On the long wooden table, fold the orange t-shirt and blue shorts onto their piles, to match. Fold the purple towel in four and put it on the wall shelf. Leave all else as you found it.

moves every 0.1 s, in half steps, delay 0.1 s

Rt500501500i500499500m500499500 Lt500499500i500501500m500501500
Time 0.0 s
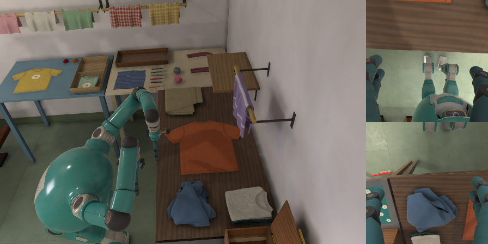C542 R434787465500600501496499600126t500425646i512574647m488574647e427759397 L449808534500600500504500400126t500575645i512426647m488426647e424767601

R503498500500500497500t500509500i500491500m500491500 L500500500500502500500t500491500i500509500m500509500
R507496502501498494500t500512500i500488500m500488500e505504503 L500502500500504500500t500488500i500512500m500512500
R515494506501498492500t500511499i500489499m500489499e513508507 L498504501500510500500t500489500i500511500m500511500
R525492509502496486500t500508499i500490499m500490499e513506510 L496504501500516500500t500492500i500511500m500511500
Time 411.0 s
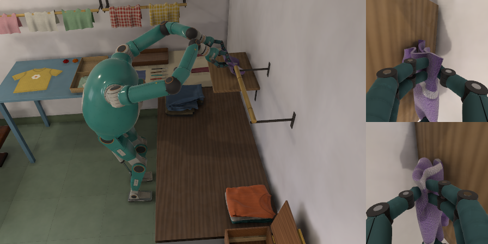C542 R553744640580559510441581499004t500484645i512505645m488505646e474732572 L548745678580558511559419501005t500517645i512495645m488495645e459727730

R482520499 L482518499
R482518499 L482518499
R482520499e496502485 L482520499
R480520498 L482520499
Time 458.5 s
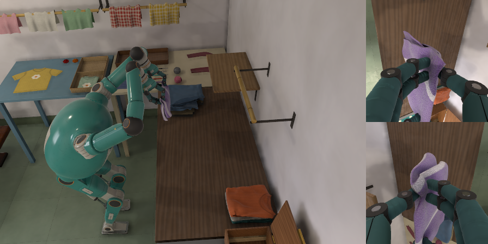C542 R457754566549587501413549492006t500482644i512506647m488504646e432738501 L457754602547588501588453507003t500518646i512498647m488498646e420743662

R499538498500500497500e503538498 L497540500500500497500e504540502
R499540498e506540498 L498540501e504540505
R497538500e504538499 L498538501e504538502
R497530500e501532502 L498530501e503532498
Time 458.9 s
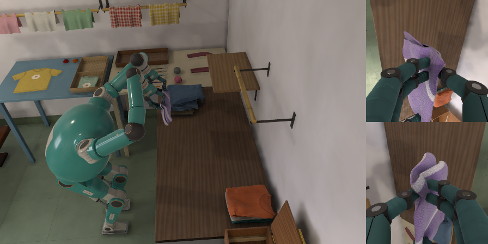C542 R457762566550587501414550492006t500482644i512506647m488504646e433746500 L457763601548588501587452507003t500518646i512498647m488498646e421751663

R497518500e500522503 L498518501e500522497
L498504501
R499500498
hold
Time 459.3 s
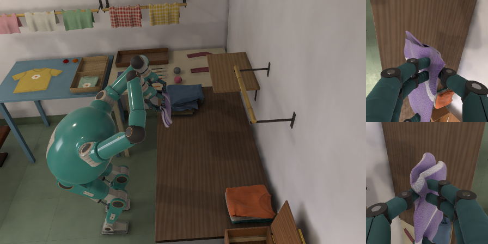C542 R456764566550587501414550492006t500482644i512506647m488504646e433749501 L456764601548587501587452507003t500518646i512498647m488498646e421754662

L500504500500500500500
hold
hold
R500500500
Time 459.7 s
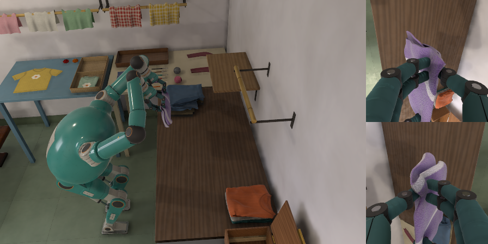C542 R456764566550587501414550492006t500482644i512506647m488504646e433749501 L456765601549587501587452507003t500518646i512498647m488498646e421754663

hold
L501500502
hold
hold
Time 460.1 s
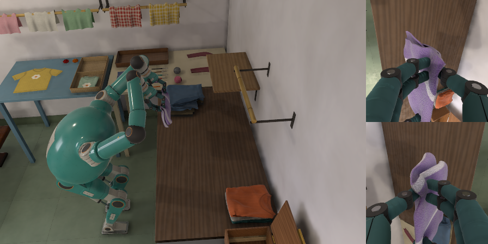C542 R456764566550587501414550492006t500482644i512506647m488504646e433749501 L456765601548587501587452507003t500518646i512498647m488498646e421754663

hold
R499502498 L500502500
R499504498e494492492 L497504500e494494505
R496506498e490488490 L494506499e489490509
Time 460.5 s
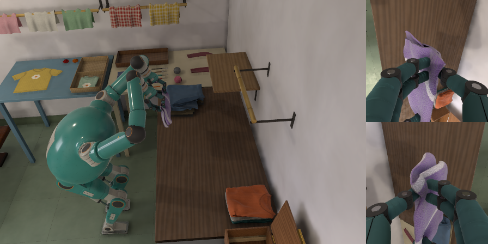C542 R456765566550587501413550492006t500482644i512506647m488504646e432748500 L456765601548588501587452507003t500518646i512498647m488498646e421753663

R493508498e493492491 L493508498501500502500e488490507
R490514497500500503500e497498492 L492512499500500503500e491494507
R490516497 L490514497500500503500e492496509
R489518496501500504500 L488518497500500503500e492496509
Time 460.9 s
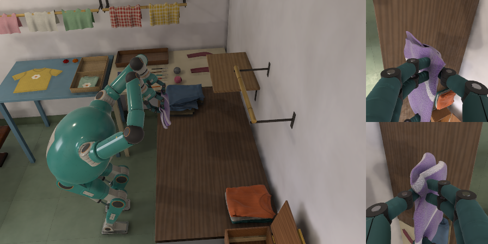C542 R454767566549587501413549492006t500482644i512506647m488504646e431747499 L454767601547588501588453507003t500518646i512498647m488498646e419752664

R486522495501500504500 L485522497501500504500e492496509
R484524495499500506500 L484524495499500506500
R482528496499502506500 L482528496499500506500
R481532495499500506500 L481532495499500506500
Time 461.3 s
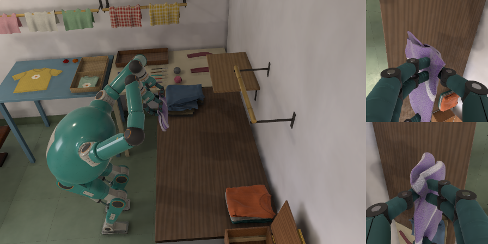C542 R451772565546589501411546493006t500482644i512506647m488504646e432749497 L451773600544590501589456507003t500518646i512498647m488498646e418752666

R479534493501500507500 L479534493499500506500
R477538493501500507500 L478538494501500507500
R477542493501500507500 L476540496501500507500
R477542493501500507500 L478542494501500507500
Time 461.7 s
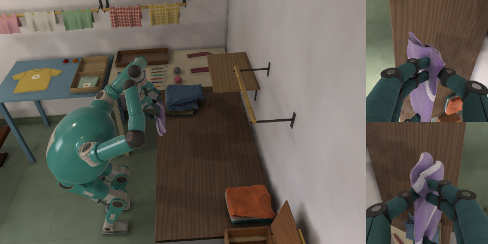C542 R446781564542591501409542492006t500483644i512506647m488504646e434752494 L446781599540592501591460507003t500518646i512498647m488498646e419754667

R477542493499500508500 L478542492499500508500
R477542493499500508500e504512489 L478542492499500508500
R479542493501500507500e503512488 L478542494501500507500
R479542493501500507500i500485493e504514489 L478542494501500507500
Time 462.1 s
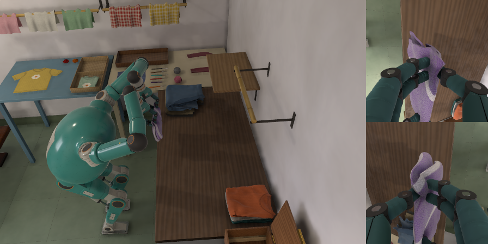C542 R441790562537593501407537492006t500483644i512506647m488504646e435755492 L441790597535594501593465507003t500518646i512497647m488498646e421757667

R479542493499500508500 L479544493501500507500
R478544492499500508500 L479544493501500507500e506508501
R478544492501500507500 L478544494499500508500
R477544490501500507500 L477544493499500508500
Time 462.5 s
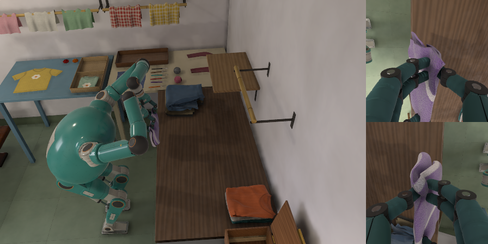C542 R437798561533594501406533492006t500483644i512507647m488505646e436758491 L437798596531595502595469507003t500518645i512497647m488498646e422759667

R478544492501500507500 L479544493501500507500
R480544490501500507500 L479544493501500507500
R481544492501500507500 L479544493499500506500
R482546494501500507500 L482546494499500506500
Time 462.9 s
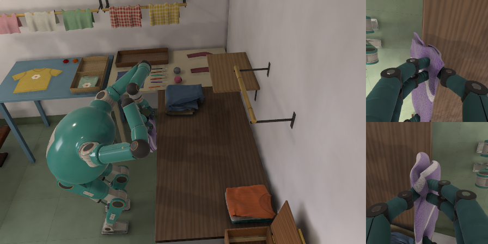C542 R432808559528596502404528492005t500483644i512507647m488505646e438762489 L432808594526596502596474507003t500518645i512497647m488497646e424762666

R485546494499500506500 L486546495499500506500
R489546493499500506500e505518493 L491546495499500506500
R492546493499500506500 L493546495501500507500
R497548492499500506500 L498548494499500506500
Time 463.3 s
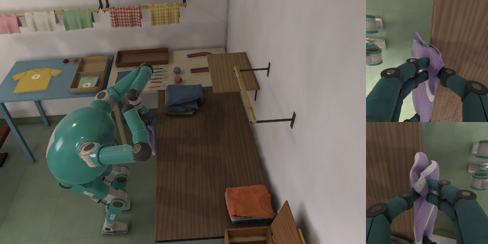C542 R429819558524597501403524492005t500483644i512507648m488505646e440768488 L429820593522598501597478507003t500517645i512497647m488497646e428767665

R499550493501500507500 L501550494499500506500e510520497
R505552493 L503552495
R506552495501500504500 L506552495500500503500
R508546497 L510546497500500503500
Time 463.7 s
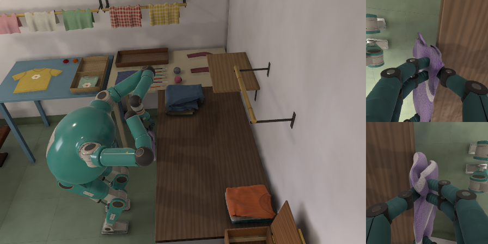C542 R429829557521598501402521492005t500483644i512507648m488505646e441773486 L429829591519598501598481507003t500517645i512497647m488497646e430771664

R512538499500500503500 L513538500500500503500
R520530500 L521530501
R531524501 L532524503
R544520504 L542520502e505530509
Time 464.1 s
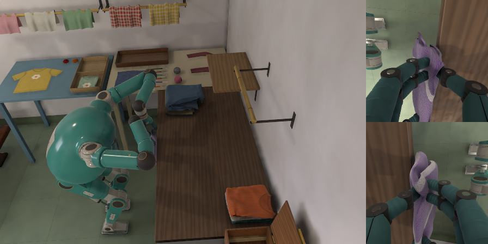C542 R434837557519598501402519492005t500483644i512507648m488505646e443781485 L434838591517598501598483507003t500517645i512497647m488497646e432778664

R551518503 L551516503
R555514503 L555514505
R555510503e499506498 L555510505
R552508505 L552508502
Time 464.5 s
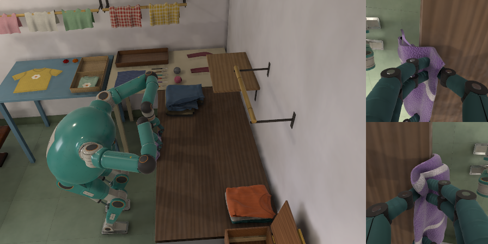C542 R444840557518598501402518492005t500483644i512507648m488505646e443784483 L444841592517599501598483507003t500517645i512497647m488497646e433782665

R549506505 L550506502
R548506503e504516499 L548506503
R550504502e504520505 L549504505
R549504505e504512505 L548504503
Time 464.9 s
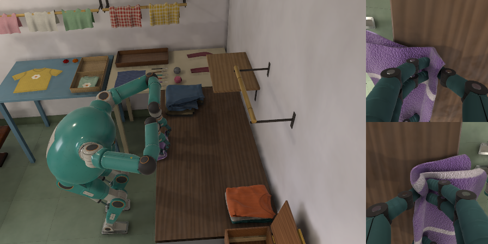C542 R455842558518598501402518493005t500483644i512507648m488505646e443785483 L455842593517599501598483507003t500517645i512497647m488497646e433785665

R549504505 L550502502
R549506505 L550502502
R549504505 L549504505
R549502505 L549504505
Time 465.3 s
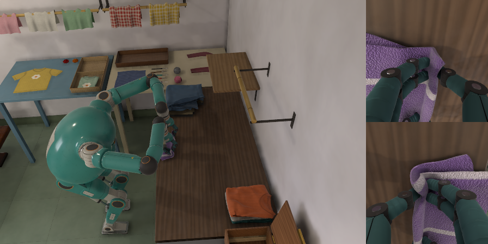C542 R465842559518598501402518493005t500483644i512507648m488505646e444788485 L465842593517599501598483507003t500517645i512497647m488497646e434786664

R548504503 L548504503
R545504503 L545502503
R545504503 L544502501
R541504504 L540502502
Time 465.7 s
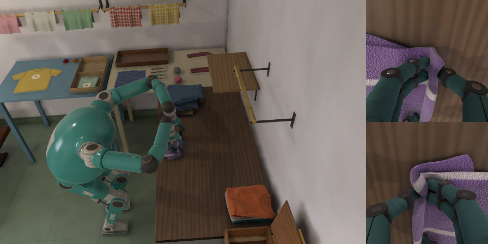C542 R475842559518598501402518493005t500483644i512507648m488505646e445789487 L476843594517599501598483507003t500517645i512497647m488497646e435787661

R537504502 L535502503
R532502503499500498500 L532502503
R528502503 L528502501
R524502502 L524502502
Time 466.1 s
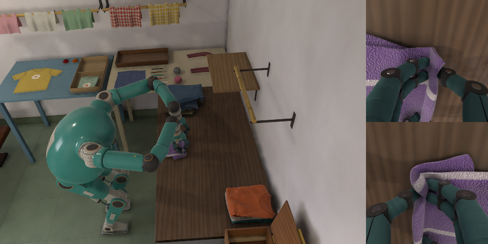C542 R484842560518598501402518492005t500483644i512507648m488505646e446790491 L484843595517599501598483507003t500517645i512497647m488497646e437788658

R521504501 L521502501
R517504502 L517502502
R511502501 L514502502
R508502501 L510502500
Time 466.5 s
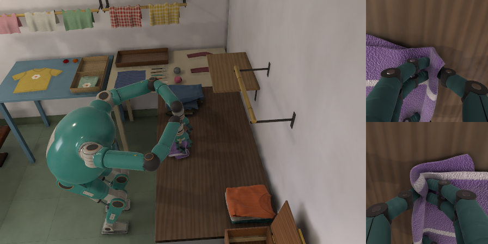C542 R487842560519598501402519492005t500483644i512507648m488505646e447790492 L487843595517598501598483507003t500517645i512497647m488497646e437788656

R507502499
L503500500
hold
L503502500
hold
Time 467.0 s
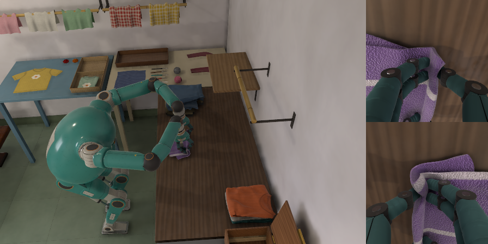C542 R488842560519598501402519492005t500483644i512507648m488505646e447790492 L488843595518598501598482507003t500517645i512497647m488497646e437788656

Ri500485493m500490495 Lt500482493i500513493m500512494
R504502502501500502500t500505498i500497497m500501499 L503500500500500503500t500492496i500501497m500500498
R507500502501500504500t500487501i500518500m500520501 L507498499499500506500t500512500i500478501m500478501
R508500501499500506500t500475501i500533499m500534501 L510498500499500506500t500525500i500465500m500463500
R506498501499500506500t500474501i500532500m500531501 L508498501499500506500t500527500i500468500m500465500
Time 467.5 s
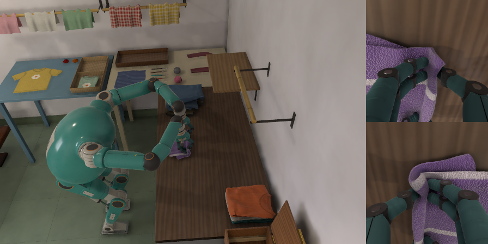C542 R489842560517599501402517493021t500476645i512515647m488515646e447790494 L489843595515599501599485507019t500523645i512486647m488486647e438789655

R506498501499500506500i500529498m500529498 L507498499499500506500t500517500i500476499m500470498
R507498502499500506500t500493500i500521497m500522497 L507498499499500506500t500506500i500483498m500479497
R507498502499500506500t500499500i500515498m500516498 L507498499499500506500i500488498m500486498
R507498502499502506500 L508498501499500506500i500497500
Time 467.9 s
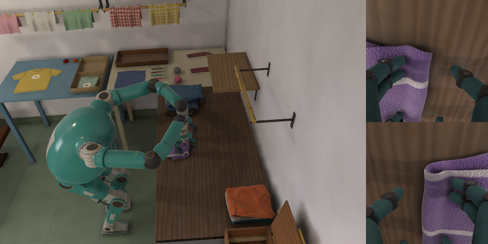C542 R491842560512599501401512492075t500455645i512548645m488548645e448790496 L491842595511599501599489507074t500544645i512455646m488451645e439789652

R508498501499502506500i500503500m500504500 L508498501i500503501m500504501
R507498499499500506500i500499500m500500501 L507498499501500504500m500509502
R507498499499500506500i500495501m500495501 L507498499499500506500
R508498501499500506500i500491501m500491501 L508498501499500506500m500505501
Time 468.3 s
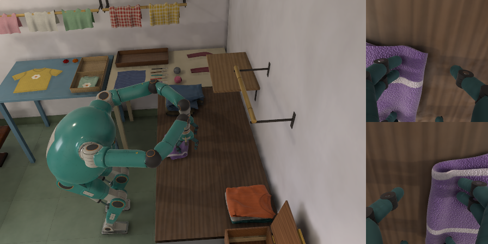C542 R492841560508600500401508493080t500456645i512553645m488553645e448790498 L492842595507600501599493507074t500544645i512455647m488451646e439789650

R508498501499500506500i500492502m500491501 L508498501499500506500
R508500501499500506500i500494501 L507498499499502506500
R507500499 L507500499499500506500m500501500
R507498499499500506500 L508500501501500504500
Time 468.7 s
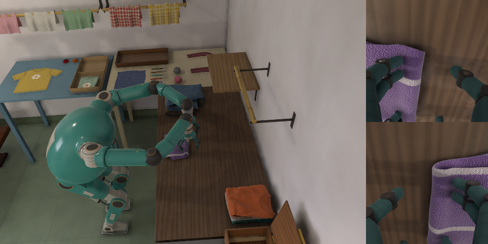C542 R494841561503600500400503493071t500456645i512544647m488544646e449791501 L494841595502600500600498507071t500544646i512457647m488456647e440789647

R508498501499500506500 L508498501501500504500
R508500501499500506500 L508498501499500506500
R508500501499500506500 L508500501499500506500
R508500501499502506500 L507500499499500506500
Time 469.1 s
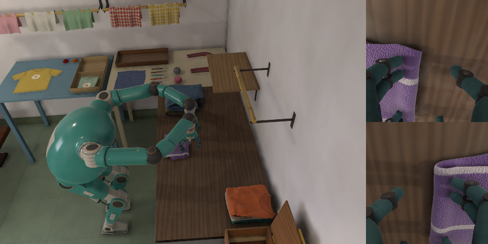C542 R495841561499600500400499493070t500456645i512543647m488543647e449791505 L496841596498600500600502507071t500544646i512457647m488457647e441789644

R507500499499502506500 L507500499499500506500
R506500501499500506500 L508498501501500504500
R506500501499500506500 L507500499501500504500
R503498500499500506500 L506500501499500506500
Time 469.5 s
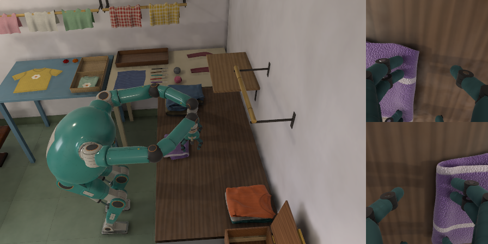C542 R497841561494600500400494493070t500456645i512543647m488543647e449791508 L497841595494600500600506507071t500544646i512457647m488457647e441789639

R500500500499500506500 L504500502499500506500
R500500500499500506500 L503500500499500506500
R502500499499500506500 L502500499499500506500
R502500499499500506500 L502500499501500504500
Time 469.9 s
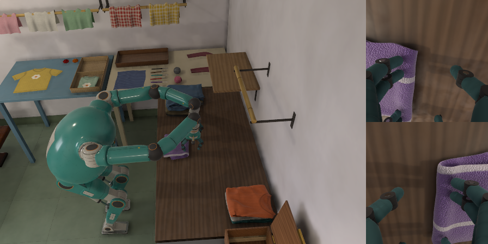C542 R497841561490600499401490494070t500456645i512543647m488543647e449791510 L498841596491600499599510507071t500544646i512457647m488457647e442790637

R500500500
hold
hold
hold
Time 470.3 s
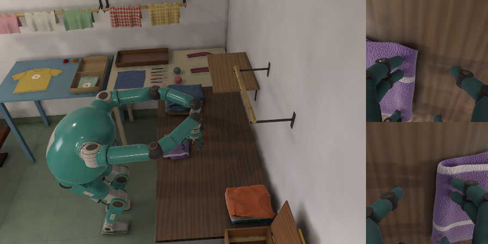C542 R497841561488599499401488494070t500456645i512543647m488543647e450791512 L498841596489599499599511507071t500544646i512457647m488457647e442790635

R497496500500500497500t500508500i500492500m500492500 L496496501t500492500i500508500m500508500
R489492499t500511500i500488500m500488500 L487492500499500498500t500488500i500512500m500512500
R477486500501500494500t500503500i500498500m500498500e498484471 L476486498501500494500t500499500i500501500m500501500
R468482497501500492500t500505499i500496499m500496499 L468484497501500492500t500494499i500504499m500505499
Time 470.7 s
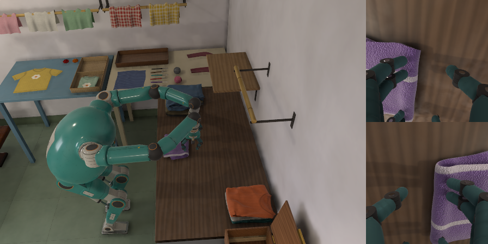C542 R494839561490600499401490494054t500464646i512535647m488535647e449790508 L495839595491600500599509507055t500536646i512464647m488465647e441789639

R460482498501500492500t500503500i500497500m500497500 L460484498501500492500t500496500i500504500m500504500
R458490498501500492500t500505500i500496500m500496500 L455490497501500492500t500495499i500505499
R455496497501500492500t500511498i500491499m500491499 L452496497500500490500t500489498i500510499m500509499
R452500497501500492500t500502500i500499500m500499500e499500476 L450500498499500493500t500498500i500502500m500501500e487490545
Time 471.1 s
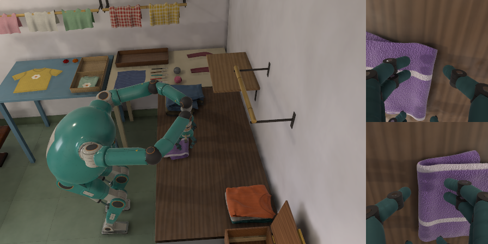C542 R487836560497600499400497494048t500468645i512532646m488533646e448788501 L487837595497600500600503507047t500532645i512468646m488468646e440787648

R452500497502500493500t500498501i500500501m500500501e492496463 L448502498499500493500t500502501
R454500496502500493500t500496501i500502501m500502501 L448502498499500493500m500498501
R454500496501500492500 L450502498499500493500
R453504499501500494500 L453504499501500494500
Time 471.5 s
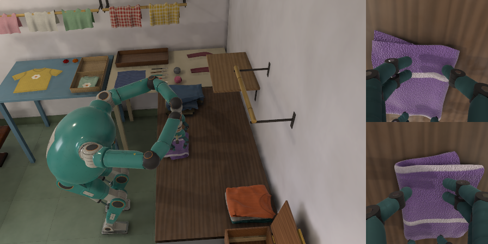C542 R475837560505600500400505494046t500468645i512531647m488531647e446787491 L475838594505600500600495507045t500532645i512470646m488469647e436785658

R455508497500500497500 L453508499501500494500
R456512496500500497500 L455514497
R458514498500500497500 L458518498500500497500
R463516498500500497500 L462520497
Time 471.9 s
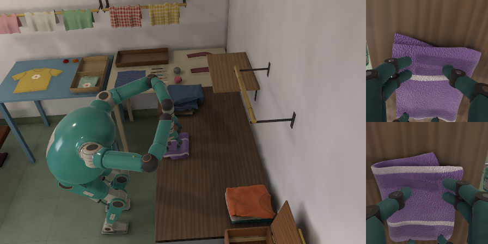C542 R467838559508600500400508494046t500468645i512531647m488531647e445787488 L466840594508600500599492507046t500532645i512469646m488469647e435785662

R474514500 L473516498
R484508500 L484510500500500500500
L494504499
hold
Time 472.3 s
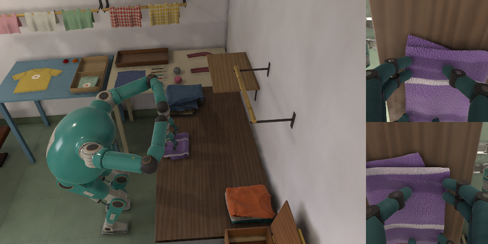C542 R462841559509600500401509494046t500468645i512531647m488531647e445789486 L461843593509600501599491507046t500532645i512469646m488469647e434787664

R500500500
hold
R500502500t500503500i500497500m500497500 Lt500496500i500504500m500504500
R500504500t500504499i500496499m500496499 L497502500t500497500i500502500m500503500
R500506500t500502500i500497500m500497500 L497504500t500491498i500506499m500507498
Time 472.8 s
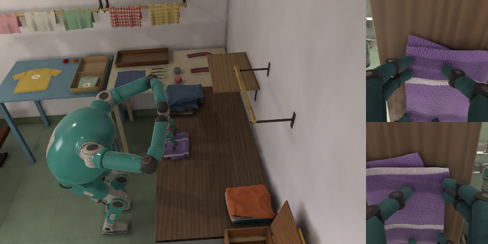C542 R462841559509600500401509494042t500470645i512529647m488529647e445789486 L461843593509600501599491507041t500530646i512472646m488472647e434787664

R500508500t500505499i500496499m500496499e499494498 L498508501t500498500i500501500m500502500
R501508502t500500501i500500501m500500501e500498500 L498508501t500493498i500506499m500506499
R501508502i500501500m500501500e501506502 L497508500t500502501i500500501m500499501
R500510500m500501500e501508502 L497508500
